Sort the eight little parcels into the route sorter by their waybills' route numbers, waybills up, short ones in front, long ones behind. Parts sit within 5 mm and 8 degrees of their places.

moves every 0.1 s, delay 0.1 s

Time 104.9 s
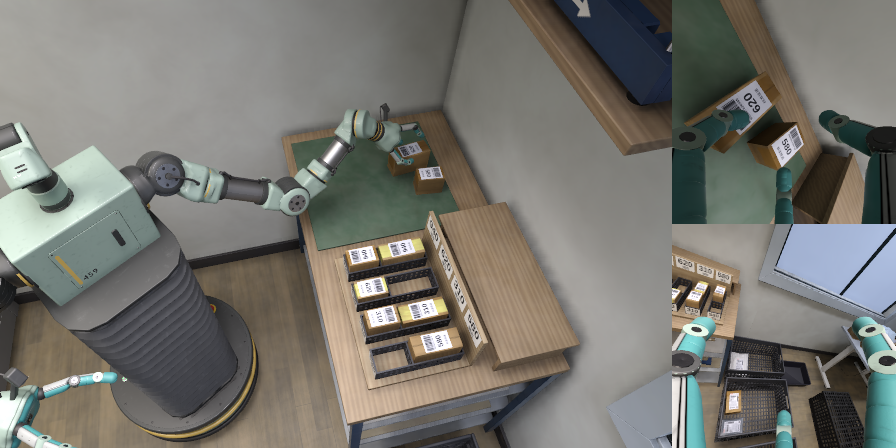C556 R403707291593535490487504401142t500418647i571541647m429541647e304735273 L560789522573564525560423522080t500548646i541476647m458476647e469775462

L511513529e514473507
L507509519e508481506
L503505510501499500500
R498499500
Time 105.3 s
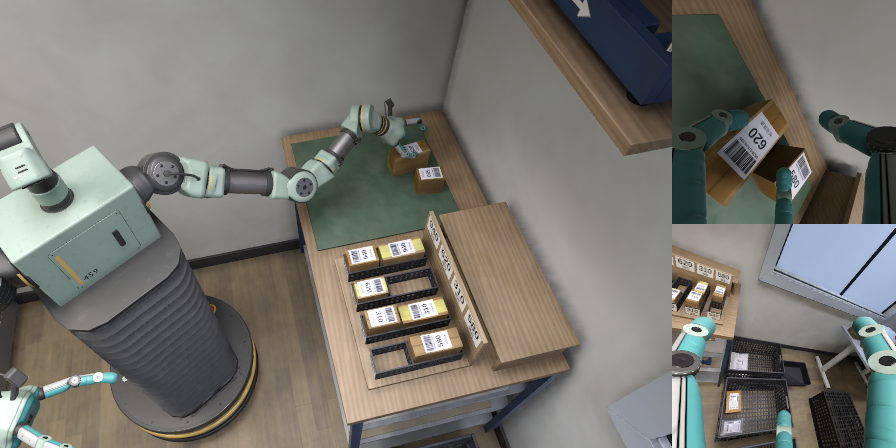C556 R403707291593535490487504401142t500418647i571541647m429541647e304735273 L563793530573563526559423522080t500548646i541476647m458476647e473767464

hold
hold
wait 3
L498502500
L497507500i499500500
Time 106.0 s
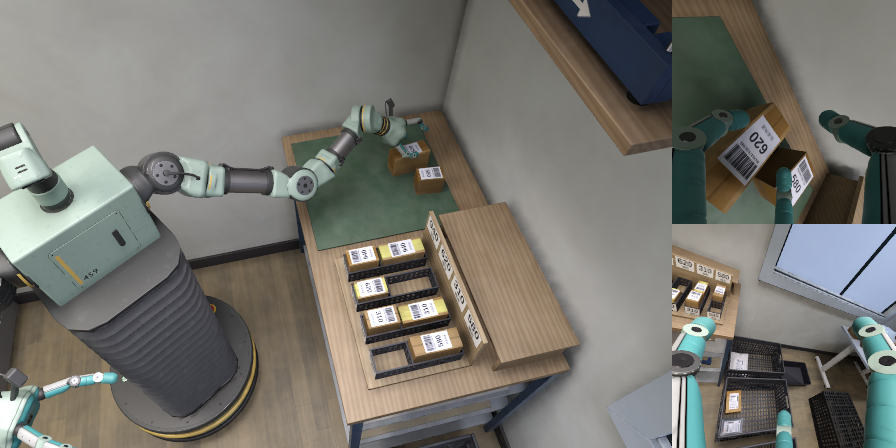C556 R403707291593535490487504401142t500418647i571541647m429541647e304735273 L563793530573563526559423522080t500548646i541476647m458476647e473767464

L497515499t500496499i495503499m505503499
L497520499t500497500i497502500m503502500e499505495
L498522499t500495500i496502500m504503500e499504495
L498520500t500492500i493504500m507504500e499503496
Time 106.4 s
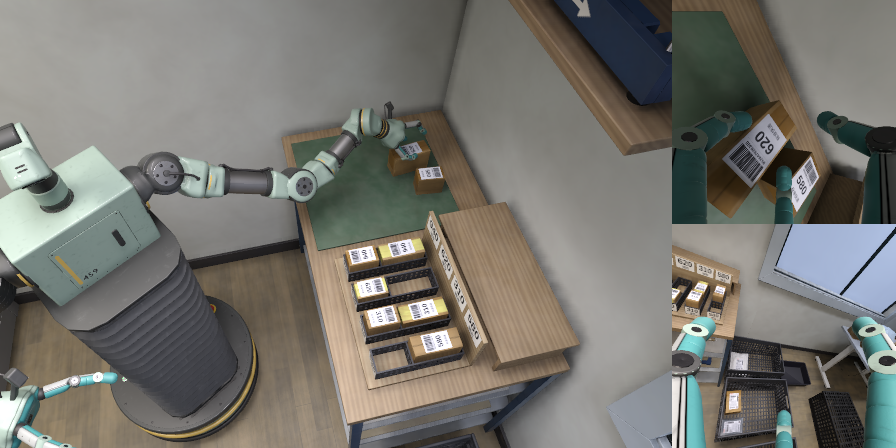C556 R403707291593535490487504401142t500418647i571541647m429541647e304735273 L563798530573563526559423522073t500545646i538478646m461478646e472769463

L499515500t500497500i496502500m504502500
L499510500t500488498i484509496m516509496
L498505500t500496500i496502500m500499500
Lt500497501i501498501m499498501
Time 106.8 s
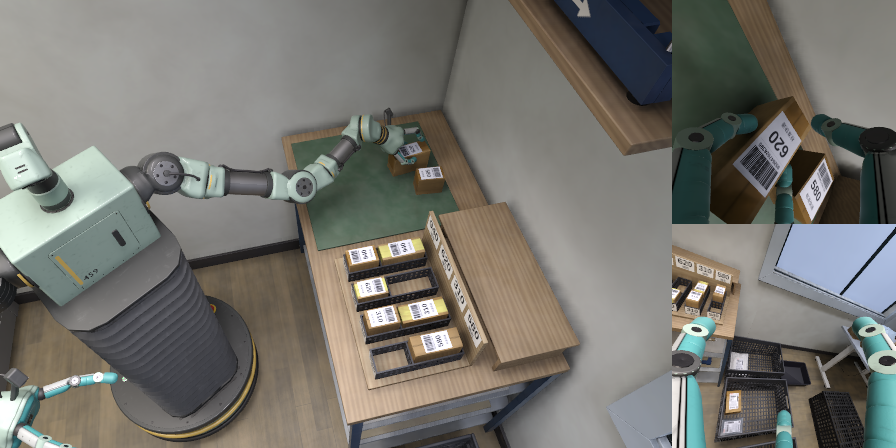C556 R403707291593535490487504401142t500418647i571541647m429541647e304735273 L563803530573563526559423522056t500535645i532483646m467483646e472769463

L499500500t500495499i489504498m511504498
Lt500484495i476512491m525513491
Lt500478491i468517485m533518485
Lt500488495i473512488m528512488
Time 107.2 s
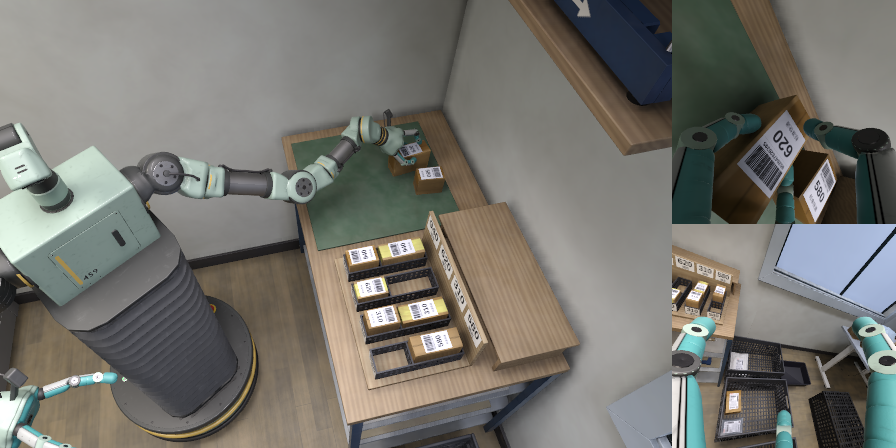C556 R403707291593535490487504401142t500418647i571541647m429541647e304735273 L563804530573563526560423522046t500523643i531488646m467487646e472770463

Lt500514505i499495501m504494501
Lt500520508i499492502m504491502
Li497492502m504491502
Lt500505501i494495500m505495500
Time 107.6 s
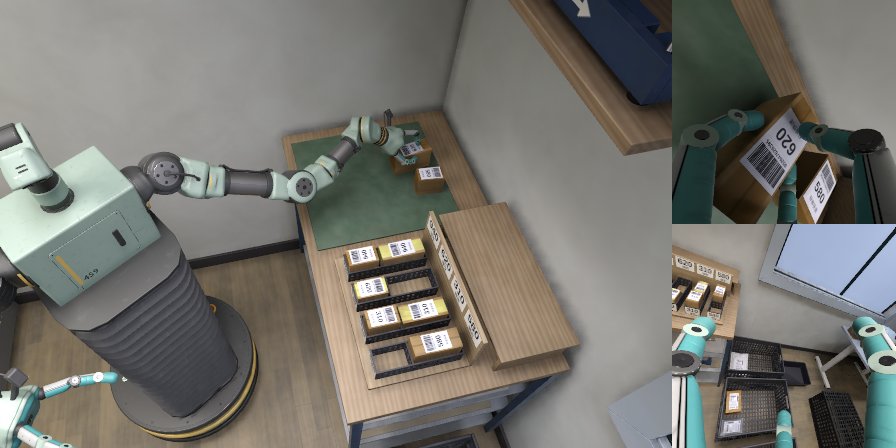C556 R403707291593535490487504401142t500418647i571541647m429541647e304735273 L563804530573563526559422522055t500532646i534485647m467483647e472769463

Lt500501500i493495499m506497499
L498495499t500499500i492496499m507498499
L498490499i491497499m508499499
L498478498
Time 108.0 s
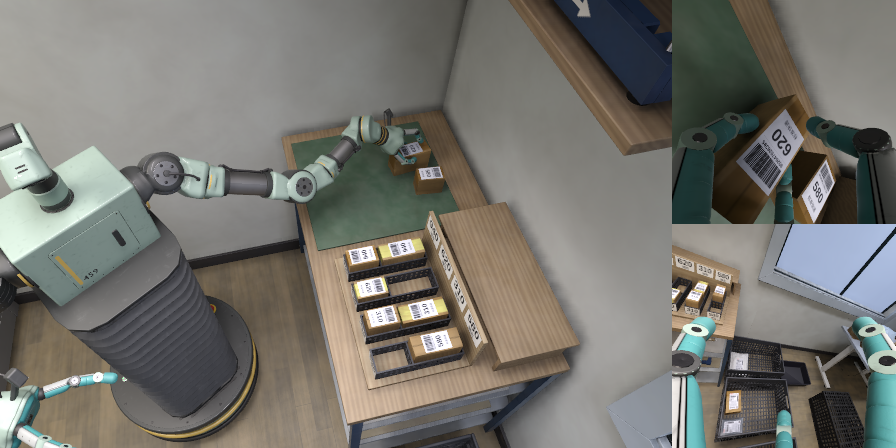C556 R403707291593535490487504401142t500418647i571541647m429541647e304735273 L563803530573563526559423522058t500534647i533480648m467480648e472769463

L497465498i490500498m509501498
L495449494501501499500i490502497m510503497
L491440487i489504497m511504497
L486438476500502499500i488505497m511505497
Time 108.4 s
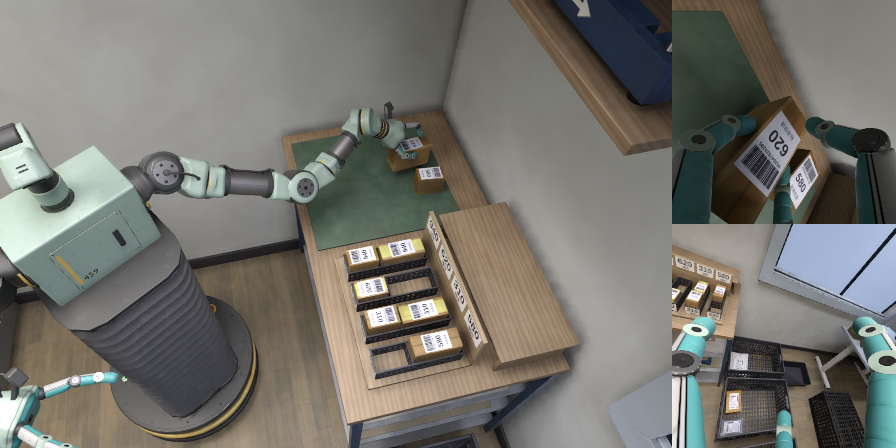C556 R403707291593535490487504401142t500418647i571541647m429541647e304735273 L562791528573563526559422521058t500533647i533478648m467479648e473768461

L481442465i488505497m512505497
L475452454499502500500i487506497m513506497
L471463445500502500500i487506496m513506496
L468474440500502500500i486506496m514506496
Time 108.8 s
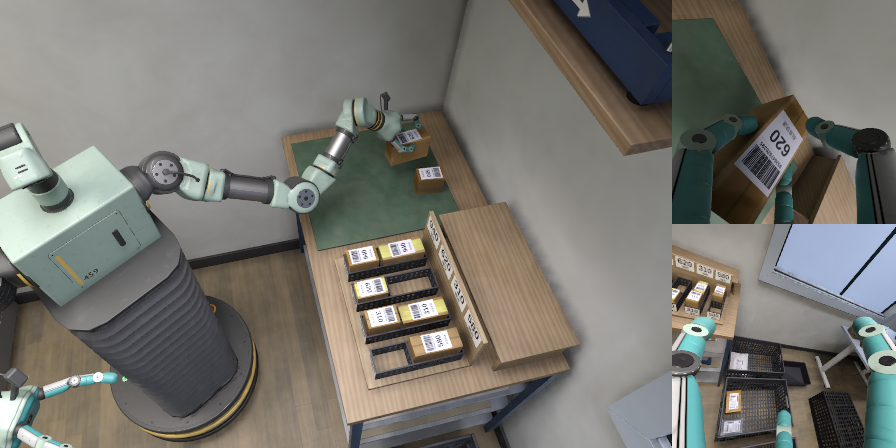C556 R403707291593535490487504401142t500418647i571541647m429541647e304735273 L556775516574563525559422520056t500533647i532481647m467482647e474771453

L467484436500502500500i485506496
L467491434500502500500m515504496
L469495433499502500500i484505496m516504496
L473497431499502500500
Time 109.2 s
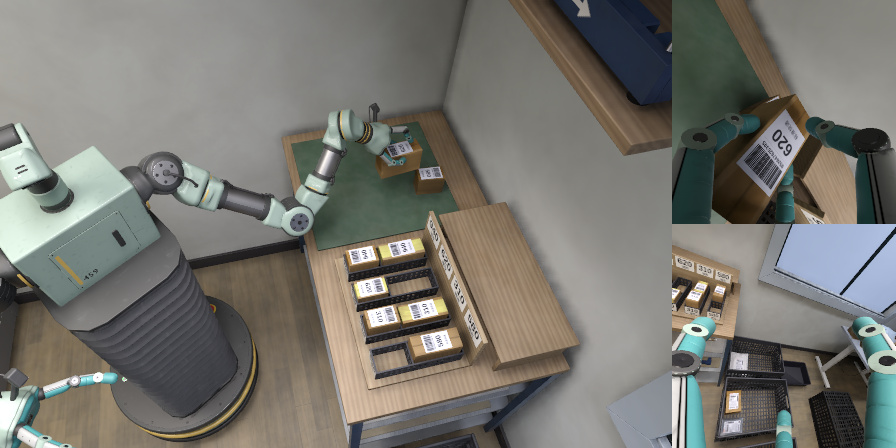C556 R403707291593535490487504401142t500418647i571541647m429541647e304735273 L546771496574562524560422519055t500533647i532483647m467483647e469779440

L477498430499502501500i483505495m517504495
L482499428500502501500m518504495
L487499428500502501500i482505495
L494499427500502500500m519504495
